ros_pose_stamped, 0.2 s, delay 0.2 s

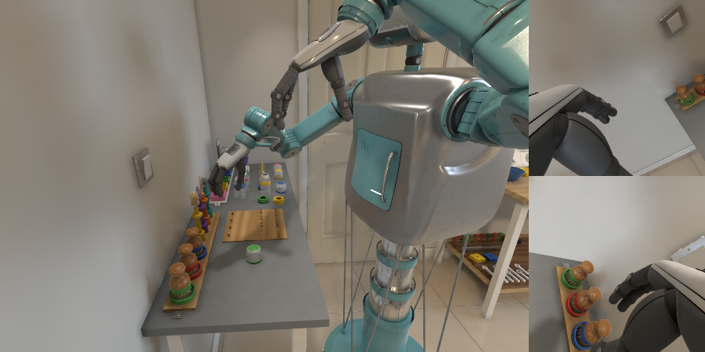R 529 -95 241, 15 -7 -99, 87 48 10, 52, tips 15 13 124, 24 80 126, 6 80 125. L 396 231 492, 0 0 -100, -100 0 0, 96, tips 15 12 123, 21 -106 124, 4 -106 125. Base. Camera 566 651 570, -18 -91 -37, -98 21 -5
right_pose: {position: {x: 0.5288, y: -0.0948, z: 0.2411}, orientation: {x: 0.510, y: 0.856, z: 0.008, w: 0.081}}
right_gripper: {position: 0.0517}
right_thumb: {thumb_x: 0.0149, thumb_y: 0.0133, thumb_z: 0.1241}
right_index: {index_x: 0.0236, index_y: 0.0799, index_z: 0.1256}
right_middle: {middle_x: 0.0063, middle_y: 0.0800, middle_z: 0.1253}
left_pose: {position: {x: 0.3960, y: 0.2307, z: 0.4916}, orientation: {x: 0.707, y: -0.707, z: 0.000, w: 0.000}}
left_gripper: {position: 0.0960}
left_thumb: {thumb_x: 0.0152, thumb_y: 0.0120, thumb_z: 0.1231}
left_index: {index_x: 0.0212, index_y: -0.1057, index_z: 0.1242}
left_middle: {middle_x: 0.0041, middle_y: -0.1062, middle_z: 0.1253}
base: {forward: 0.0000, left: 0.0000, turn_left: 0.000}

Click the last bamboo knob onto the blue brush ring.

right_pose: {position: {x: 0.5277, y: -0.0941, z: 0.2416}, orientation: {x: 0.510, y: 0.857, z: 0.006, w: 0.079}}
right_gripper: {position: 0.0513}
right_thumb: {thumb_x: 0.0148, thumb_y: 0.0134, thumb_z: 0.1241}
right_index: {index_x: 0.0233, index_y: 0.0794, index_z: 0.1255}
right_middle: {middle_x: 0.0063, middle_y: 0.0801, middle_z: 0.1253}
left_pose: {position: {x: 0.3963, y: 0.2307, z: 0.4914}, orientation: {x: 0.707, y: -0.707, z: 0.000, w: 0.000}}
base: {forward: 0.0000, left: 0.0002, turn_left: 0.000}
